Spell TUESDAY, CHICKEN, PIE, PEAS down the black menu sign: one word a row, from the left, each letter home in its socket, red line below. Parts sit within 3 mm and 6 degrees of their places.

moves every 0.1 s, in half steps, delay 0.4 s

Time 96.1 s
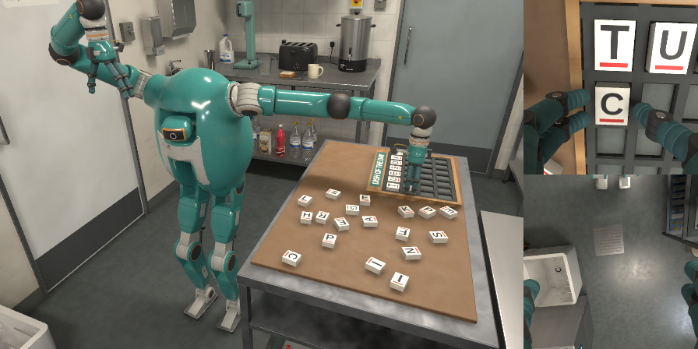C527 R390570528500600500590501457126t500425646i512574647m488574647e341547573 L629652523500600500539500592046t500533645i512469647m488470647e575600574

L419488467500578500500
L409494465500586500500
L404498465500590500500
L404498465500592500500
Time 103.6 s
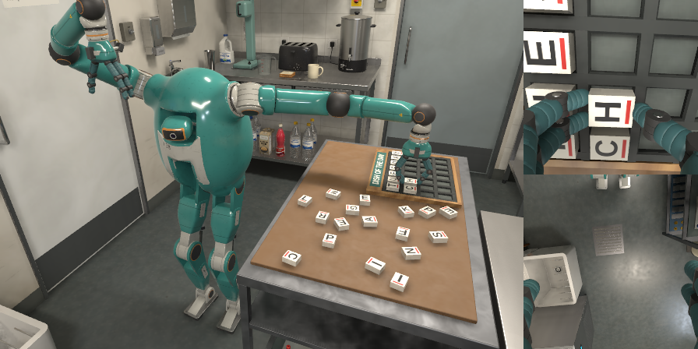C527 R390570528500600500590501457126t500425646i512574647m488574647e341547573 L634655535500600500593500464037t500528646i512474646m488474647e575601580

L500484500
L500480500i500499500
L500486500
hold
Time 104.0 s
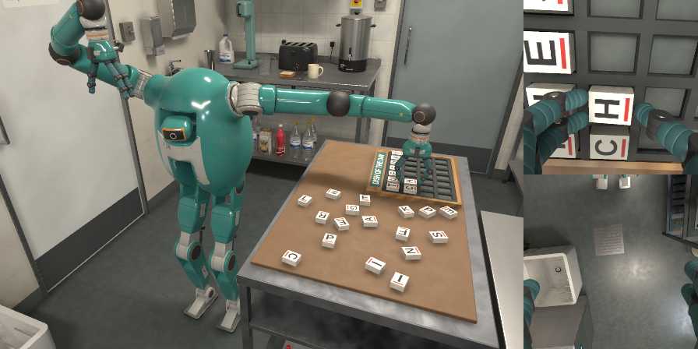C527 R390570528500600500590501457126t500425646i512574647m488574647e341547573 L634654535500600501593500464043t500531646i512471646m488471647e575600580

hold
hold
L500478500
L500456500
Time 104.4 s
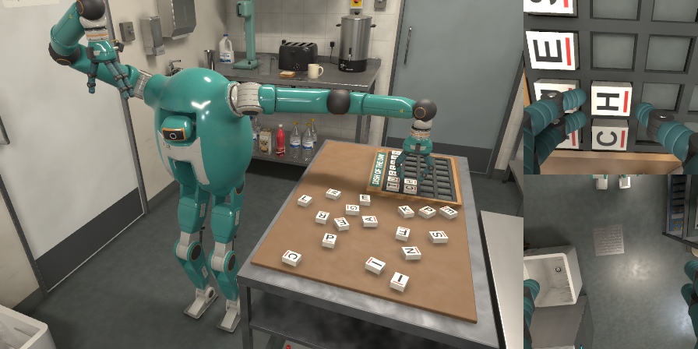C527 R390570528500600500590501457126t500425646i512574647m488574647e341547573 L634651534500600500593500464044t500531646i512470646m488470647e575599580

L500456500
L500470500e498490496
L500484500
hold
hold
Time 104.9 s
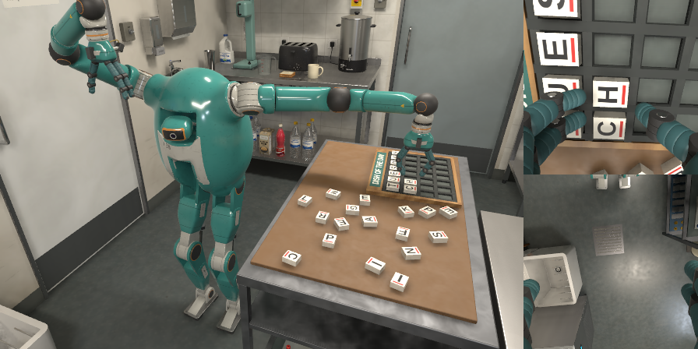C527 R389570528500600500590501457126t500425646i512574647m488574647e341547573 L634644535500600500593500464044t500531646i512470646m488470647e575595579

L500500500
hold
B500503497
B499509492
B499516487
B498522482
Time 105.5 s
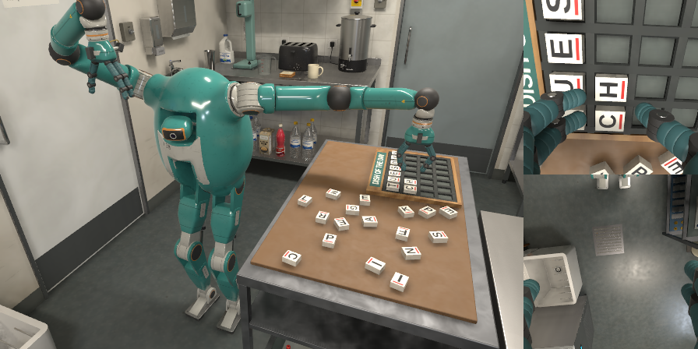C527 R389570528500600500590501457126t500425646i512574647m488574647e341547573 L634642535500600500593500464044t500531646i512470646m488470647e575595579

B498528477
B498531474
B498534472
B497535471
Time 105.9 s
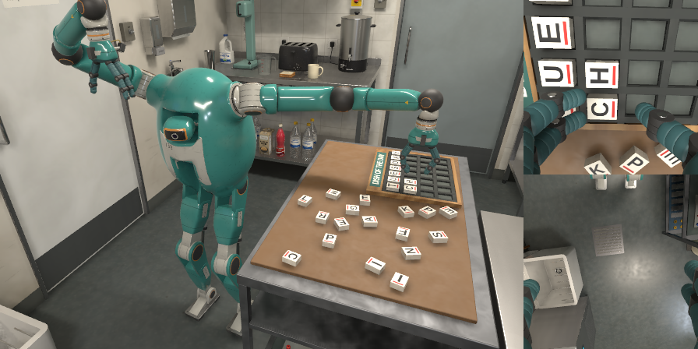C527 R392570528500600500589500454126t500425646i512574647m488574647e346547574 L637642526500600500592500461044t500531646i512470646m488470647e580595572

B497535470
B498534471
B498531473
B498527477
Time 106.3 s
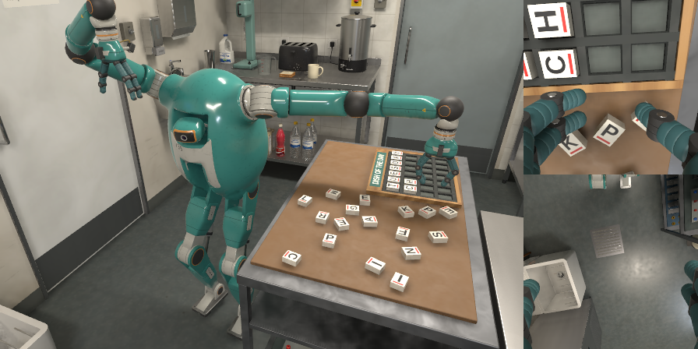C527 R399570526500600500584500446126t500425646i512574647m488574647e357547576 L643642504500600500588500453044t500531646i512470646m488470647e589595555

B498523481
B499517486
B499511491
hold
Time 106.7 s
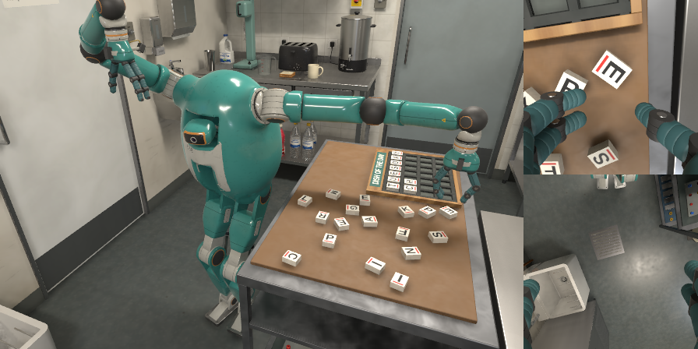C527 R406570524500600500580501440126t500425646i512574647m488574647e367547578 L646642482500600501584500446044t500531646i512470646m488470647e597595538

hold
hold
L489500492t500502499i500498500m500498500 B500501500
L479502479
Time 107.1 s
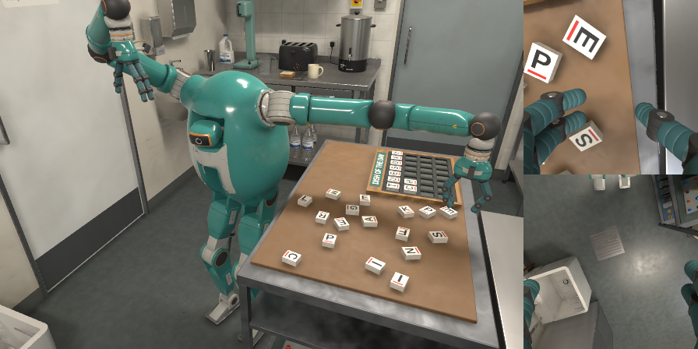C527 R408570523499600501578501437126t500425646i512574647m488574647e371547578 L648643474500600501583501444044t500531646i512470646m488470647e600595531

L461504463t500502500
L444504451
L427502439
L415502427
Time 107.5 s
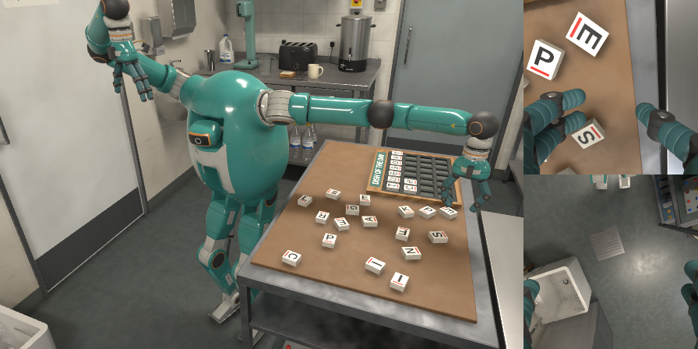C527 R408570524500600500578501437126t500425646i512574647m488574647e371547578 L645642473500600500583500444046t500532645i512469646m488469647e600595531

L407504418500502500500
L403506415e477508447
L400506412
L400506412
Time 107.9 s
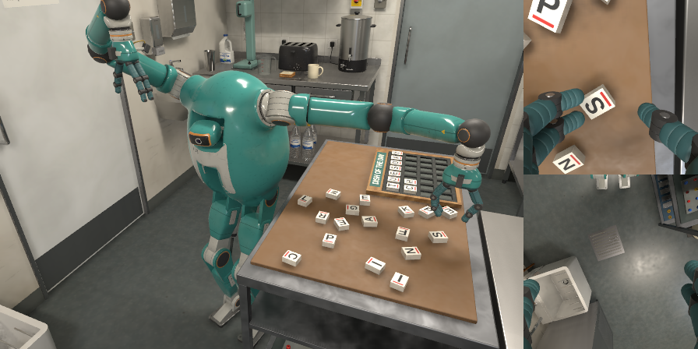C527 R408570524500600500578501437126t500425646i512574647m488574647e371547578 L631643460500600500583500444048t500533646i512468646m488468647e599596526

L400506414501502502500
L401508416
L414514425
Re500500500 L428522436e456504443
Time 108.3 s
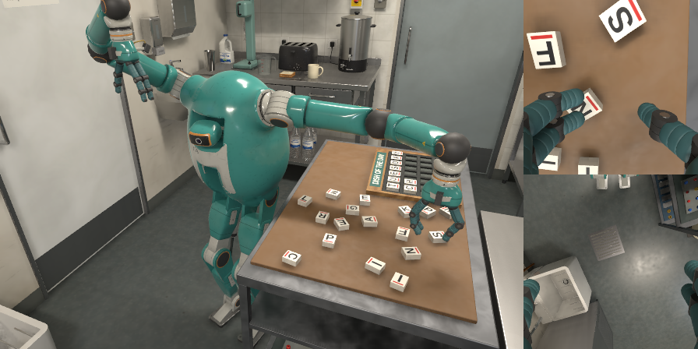C527 R408570524500600500578501437126t500425646i512574647m488574647e371547578 L610645441501600500582499443048t500533646i512468646m488468647e593596513

L447524452
L461524463
L480516481
L492508493
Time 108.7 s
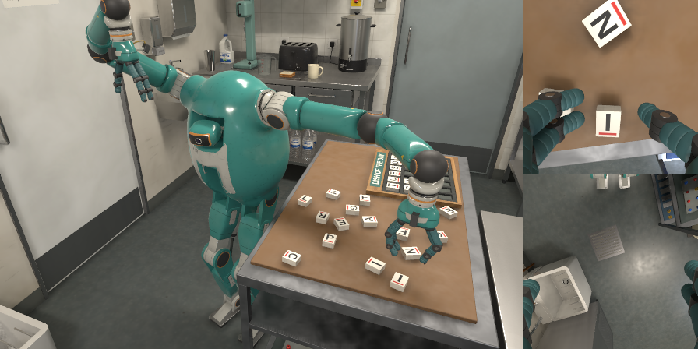C527 R408570524500600500578501437126t500425646i512574647m488574647e371547578 L592648425501600501582500443048t500533646i512468646m488468647e582594498

hold
hold
hold
hold
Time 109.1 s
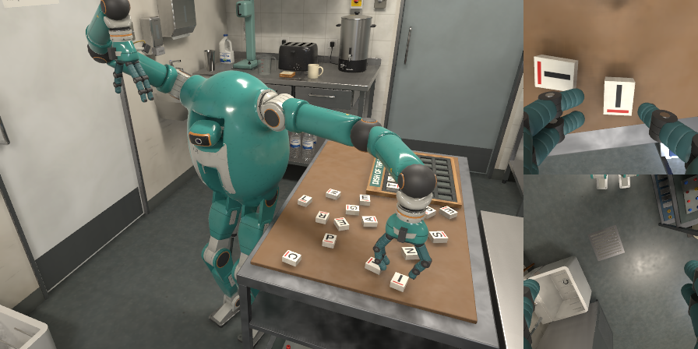C527 R408570524500600500578501437126t500425646i512574647m488574647e371547578 L586651420500600501582500443048t500533646i512468646m488468647e578597494

L498500501
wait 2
L506518495t500497500i500502500m500503500
L512534492t500489500i500510500m500510500
L508536494t500494498i500505499m500505499
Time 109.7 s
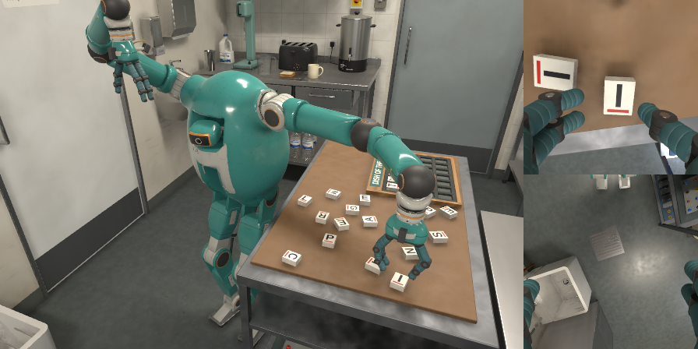C527 R408570524500600500578501437126t500425646i512574647m488574647e371547578 L586651420500600500582500443048t500533646i512468646m488468647e578597494

L505524497t500497500i500502500m500502500
L500512500t500496500i500504500m500504500
L500504500t500497501i500504501
L500500500t500497500
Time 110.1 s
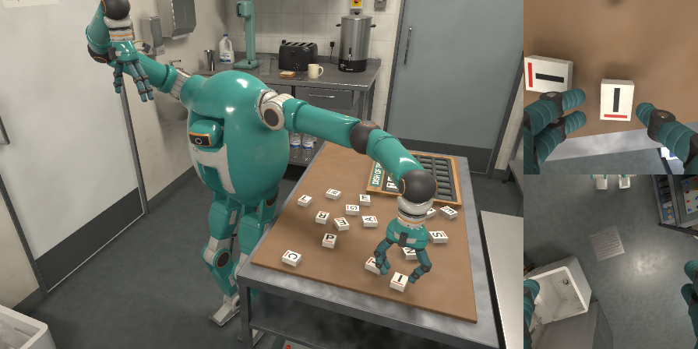C527 R408570524500600500578501437126t500425646i512574647m488574647e371547578 L588656419500600501582500443037t500527646i512473646m488474647e577600492

Lt500493498i500504499m500505499
Lt500487495i500508497m500509497
L500498500i500509497m500509497
L500490500t500489497
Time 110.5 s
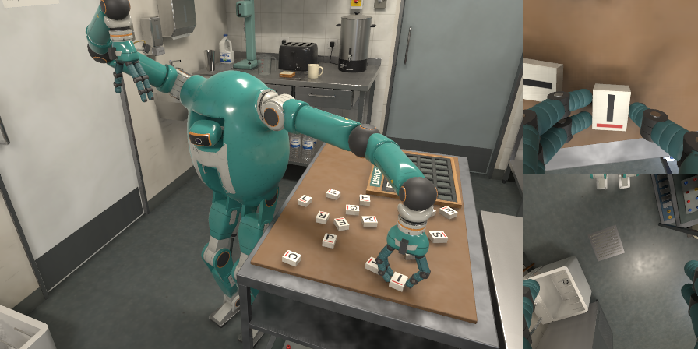C527 R408570524500600500578501437126t500425646i512574647m488574647e371547578 L588658419500600500582500442030t500524646i512477647m488477647e577600492

L501480502i500508498
L506472513500496500500t500490497
L511468528500490500500
Re500500500 L518468544500482500500t500491497i500507498m500508498e538484544
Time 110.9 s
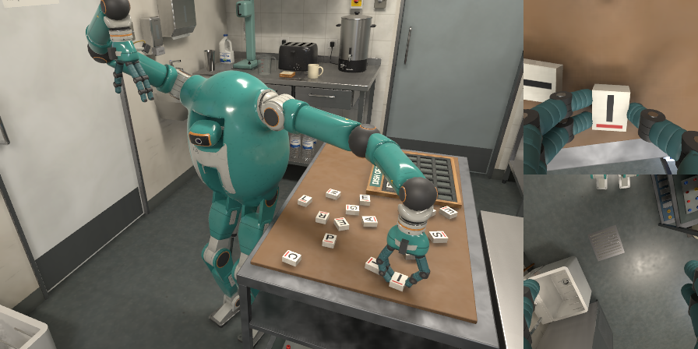C527 R408570524500600500578501437126t500425646i512574647m488574647e371547578 L588658419500600500582500443027t500522645i512478646m488478646e577600493

L524470555501478502500m500507498e542494553
L529476568501472502500t500492497i500506498e550504569
L534476583502466499500t500492498e553512581
L543480597502460499500
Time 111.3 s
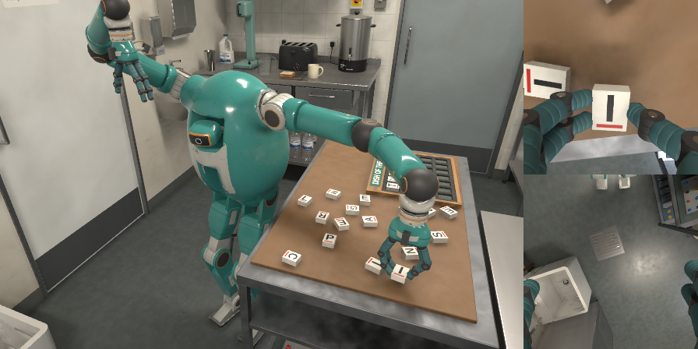C527 R408570524500600500578501437126t500425646i512574647m488574647e371547578 L589652423501600500585499447027t500522645i512478646m488478646e583596498

L547482606500454500500
L551486615501452502500
L551494620503450501500
L549500620503450501500
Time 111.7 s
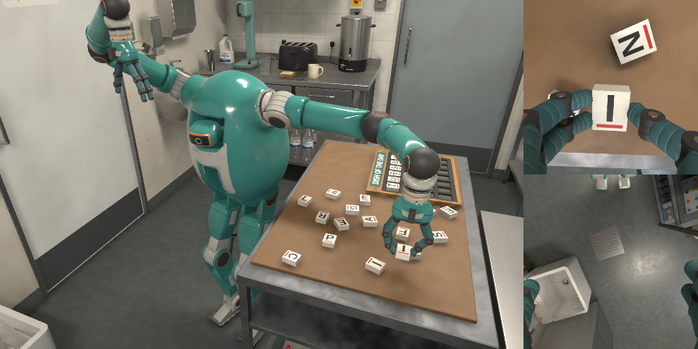C527 R408570524500600501578501437126t500425646i512574647m488574647e371547578 L596647438500600500594500467028t500522645i512478646m488478646e594598515

L549502619503450501500
L550502618503450501500
L550502618500452500500t500493498i500505499m500506499
L551502620500452500500e494520602
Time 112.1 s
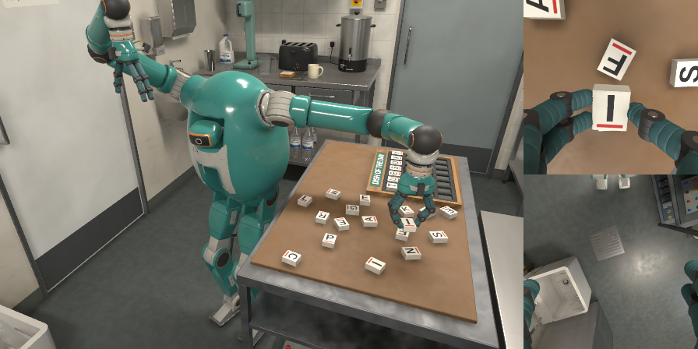C527 R408570524500600500578501437126t500425646i512574647m488574647e371547578 L606644463500600500600500503028t500522645i512478646m488478646e602604539

L550500618503450501500e487518596
L548500617503450501500i500505499
L550502616503450501500
L550502618501450502500t500494498i500504499m500505498
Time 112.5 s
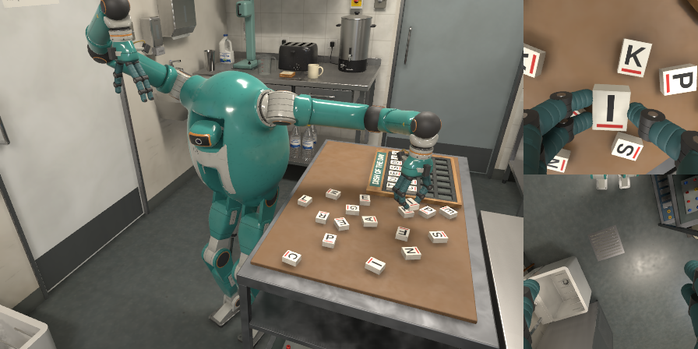C527 R408570524500600500578501437126t500425646i512574647m488574647e371547578 L617644489501600499592500538028t500523645i512478646m488478647e602608562

L550500618500452500500
L549504614502454499500e469504567
L544512603502456499500i500505499e472510553
L536520582501464502500t500493498m500506499
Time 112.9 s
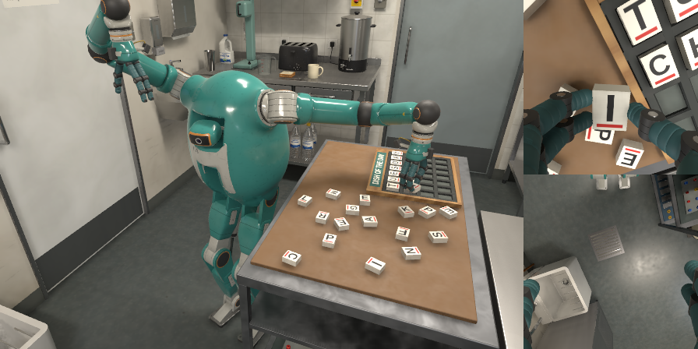C527 R408570524500600500578501437126t500425646i512574647m488574647e371547578 L627644514500600500572500570028t500522645i512477646m488478647e597609581

L525522559500474500500t500492498i500506499
L517518536502484499500
L505510515t500493498
L501504502t500494498i500505498
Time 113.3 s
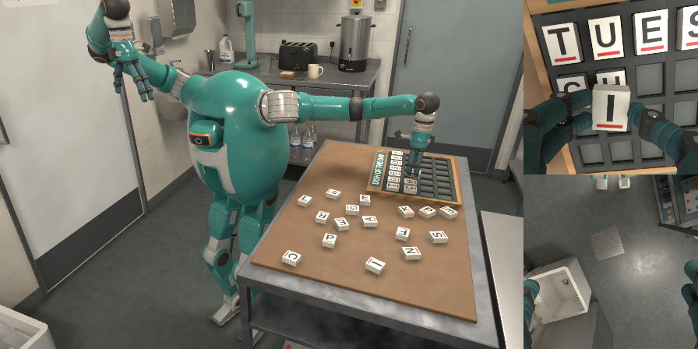C527 R408570524500600500578501437126t500425646i512574647m488574647e371547578 L637646538500600500545500589028t500523645i512477646m488478646e591611594

Li500504499m500505499
L500500500t500495499
L498500501i500503499
L494500505
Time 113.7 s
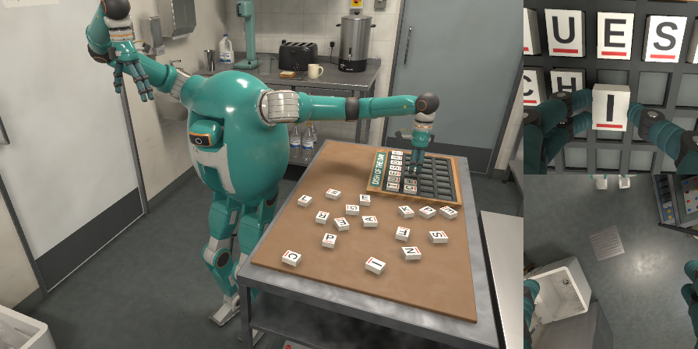C527 R408570524500600500578501437126t500425646i512574647m488574647e371547578 L640649544500600500536500593028t500522645i512477647m488477647e590611596

L490504507500498500500t500495498m500504499
L493510503t500496498
L497516499
L500518500t500495499
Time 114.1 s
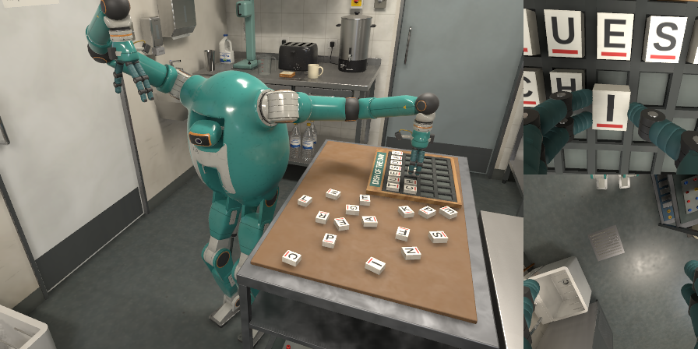C527 R408570524500600500578501437126t500425646i512574647m488574647e371547578 L640649545500600500536500593028t500523646i512477647m488478647e589611596

L500518500t500492498i500505499m500506498
L500514500t500491498i500506499m500507498
L500510500
L500506500
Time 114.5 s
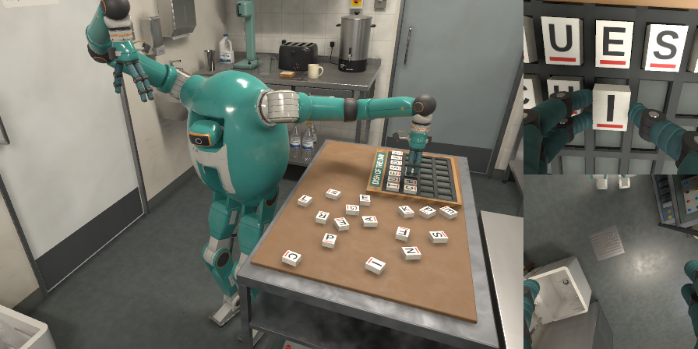C527 R408570524500600500578501437126t500425646i512574647m488574647e371547578 L638651545500600500535500594029t500523645i512477646m488478647e588613597

Lt500493498i500505498m500506498
Lt500494499i500504499m500505499
Lt500495499m500504499
L500500500i500503499
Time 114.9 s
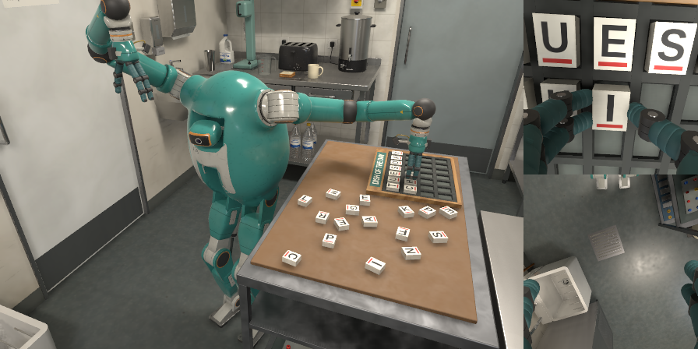C527 R408570524500600500578501437126t500425646i512574647m488574647e371547578 L638654545500600500535500594028t500522645i512477647m488478647e588614597

Lt500496498
Lt500497499i500502499m500502499
Lt500499500i500501500m500501500
Lt500501500i500499500m500499500
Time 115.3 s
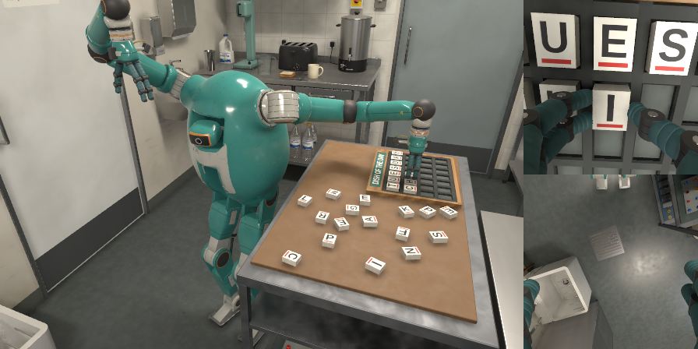C527 R408570524500600500578501437126t500425646i512574647m488574647e371547578 L638654545500600500535500594028t500523646i512477647m488478647e588614597

Lt500502500i500497500m500497500
Lt500503500i500496500m500496500
L500496500t500503500
L500490500i500497500
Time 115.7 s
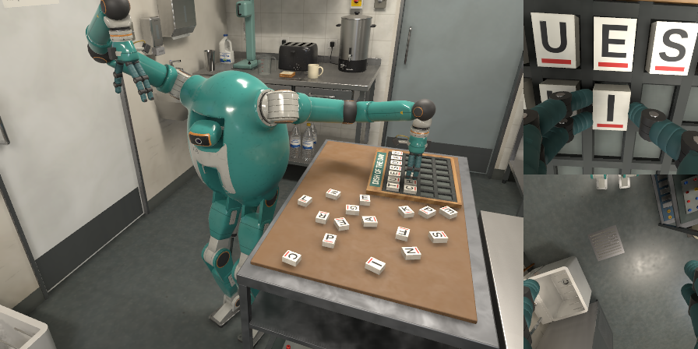C527 R408570524500600500578501437126t500425646i512574647m488574647e371547578 L638654545500600500535500594030t500524646i512477647m488477647e588614597

L499482498m500497500
L500482500i500500501m500499500
L500490500i500501500m500501500
Li500501500m500501500
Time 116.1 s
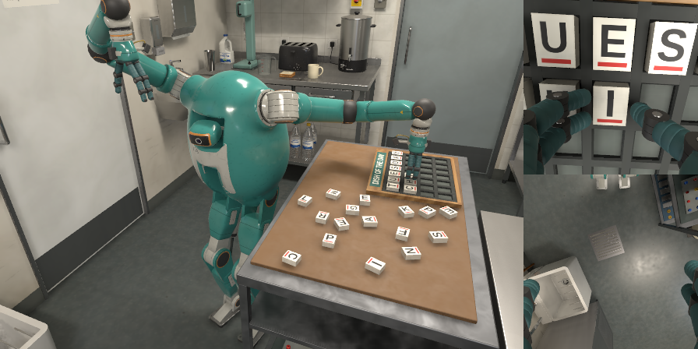C527 R408570524500600500578501437126t500425646i512574647m488574647e371547578 L639653545500600500535500594037t500527646i512474646m488474647e588614597

hold
hold
L491488491500508500500t500505500i500494500m500495500
L477476480500520500500
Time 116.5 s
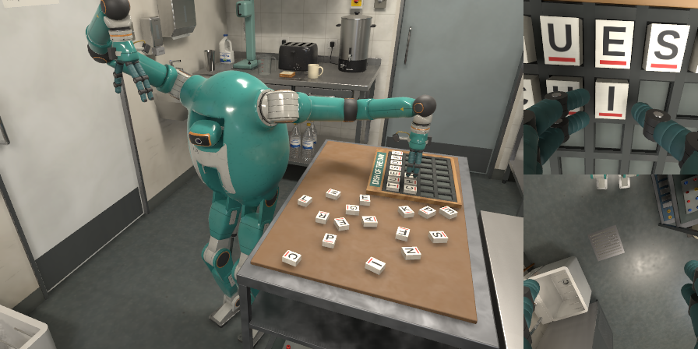C527 R408570524500600500578501437126t500425646i512574647m488574647e371547578 L638651545500600500535500594037t500528646i512474647m488473647e589612597

L462474465499534498500m500495500e506498493
L448480449498546501500i500498500
L431490433498560501500m500499500
L420498423500570500500
L412500415500578500500
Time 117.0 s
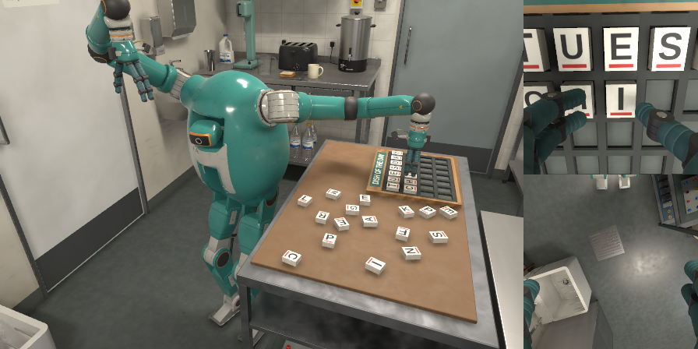C527 R408570524500600500578501437126t500425646i512574647m488574647e371547578 L634647541501600500548499588046t500532646i512468647m488469647e589611597

L408500411500582500500e524508447
L405500410500582500500e527508435
L403500411500582500500e528504427
L404498412498582501500
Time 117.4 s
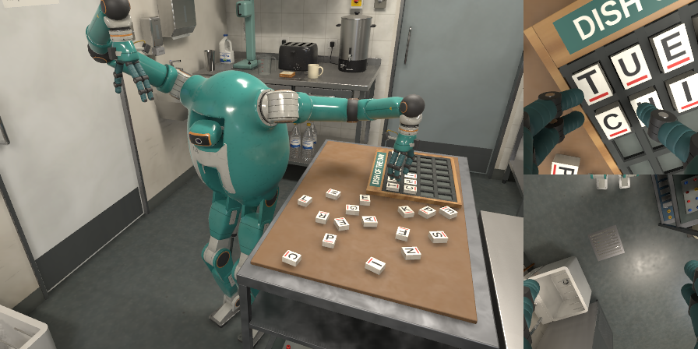C527 R408570524500600500578501437126t500425646i512574647m488574647e371547578 L618646525501600500584499554047t500532646i512468647m488468647e593611591

L404498412499582503500
L404500412501584502500
L404500412498584501500
L402498413498582501500
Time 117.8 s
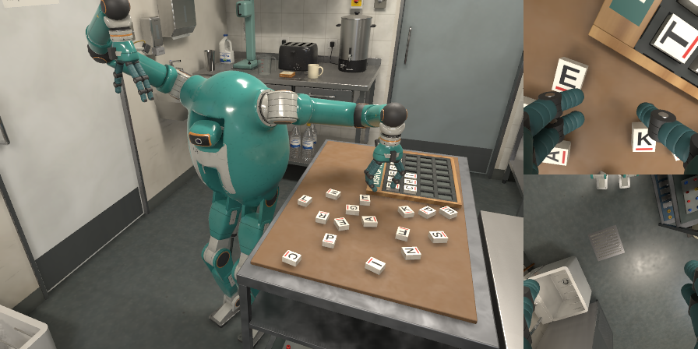C527 R408570524500600500578501437126t500425646i512574647m488574647e371547578 L597646505501600500600499495047t500533646i512468647m488468647e598612576

L400498414498582501500
L401498416498582501500
L401500416498582501500
L401500416498582501500
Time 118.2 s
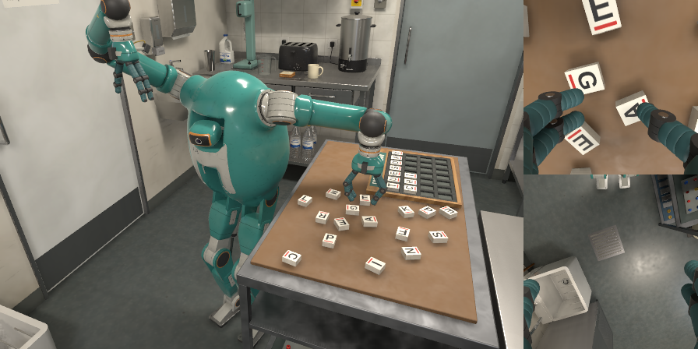C527 R408570524500600500578501437126t500425646i512574647m488574647e371547578 L576646486500600500578500438047t500533646i512468647m488468647e602609552

L399498417498582501500
L398498418498584501500
L400502418498582501500
L408512426499574503500
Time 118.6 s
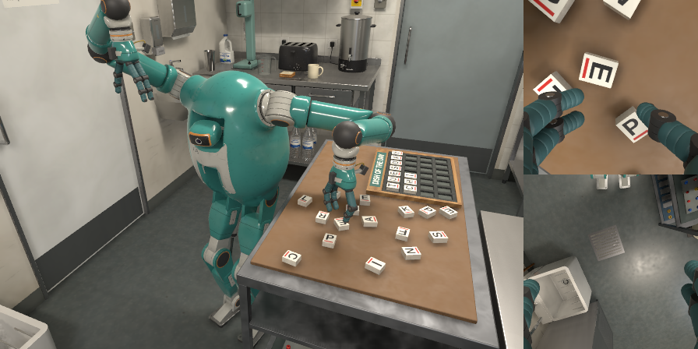C527 R408570524499600500578501437126t500425646i512574647m488574647e371547578 L555646467501600500528500404047t500533646i512468647m488468647e598603526

L420524438499564503500e429404427
L443526454499546503500
L464524470499530503500
L482514484499514503500
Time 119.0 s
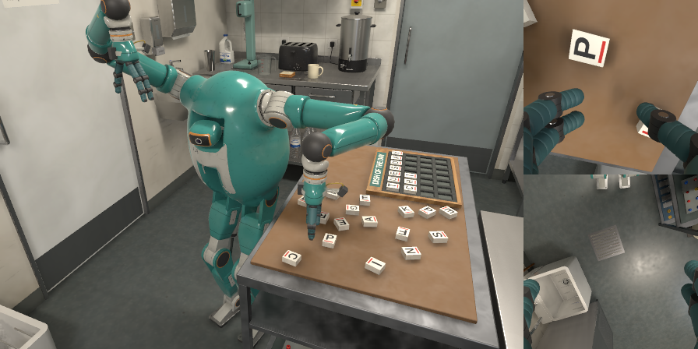C527 R408570524499600500578501437126t500425646i512574647m488574647e371547578 L534647450501600500468501405047t500533646i512468647m488468647e586588503

hold
hold
hold
L497518493t500495500i500504500m500504500e476472491
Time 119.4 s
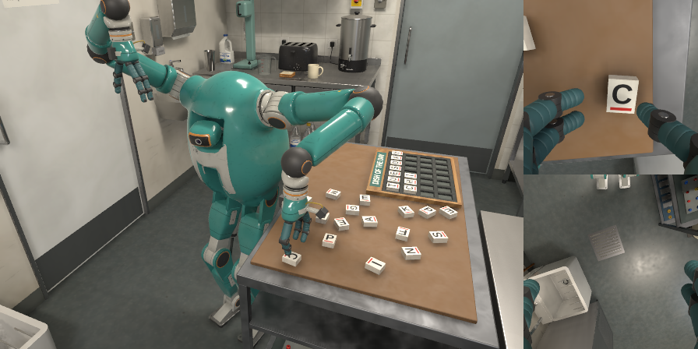C527 R408570524500600500578501437126t500425646i512574647m488574647e371547578 L525651443501600500445500416047t500533646i512468647m488468647e574573495

L495536485t500494500i500511500m500511500e455452484
L497536488t500494500i500507500m500505500
L500526496t500494500i500505500m500505500
L502512499t500496499
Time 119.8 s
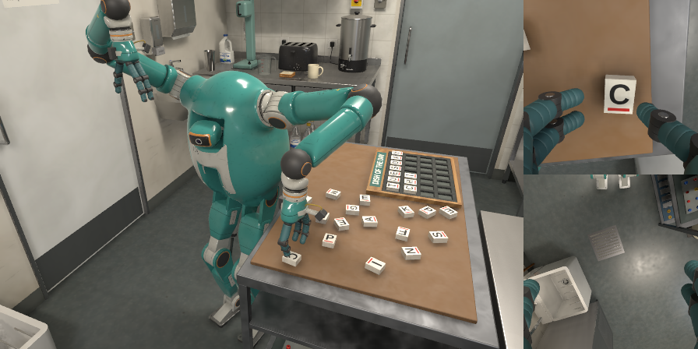C527 R408570524500600500578501437126t500425646i512574647m488574647e371547578 L525653442500600500446500416046t500532646i512469647m488469647e572571494

Lt500490497i500508498m500508498
L500500500t500497499i500502499m500501499
Lt500494499i500504499m500504499
Lt500491497i500507498m500507498
